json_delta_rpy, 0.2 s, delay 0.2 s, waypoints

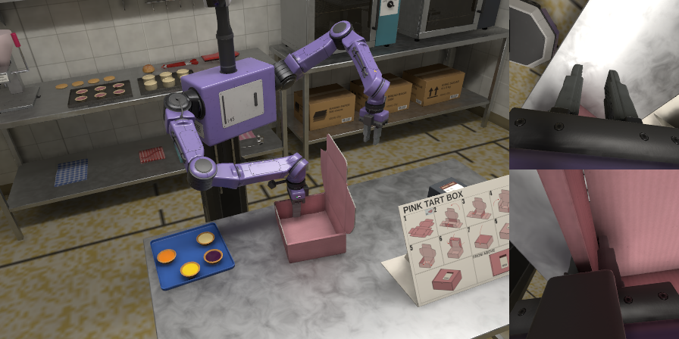R 428 6 865, 0 -1 -100, 88 -47 0, 14. L 488 337 1081, 0 1 -100, 99 17 0, 30. Base. Camera 1356 -783 1838, -70 47 -54, 59 81 -7

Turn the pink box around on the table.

{"right": {"position": {"x": 57.7, "y": 68.5, "z": -2.3}, "rotation": {"roll": 3.8, "pitch": -1.3, "yaw": -47.2}, "grip": 0.10}, "left": {"position": {"x": 0.6, "y": 0.3, "z": 0.1}}}
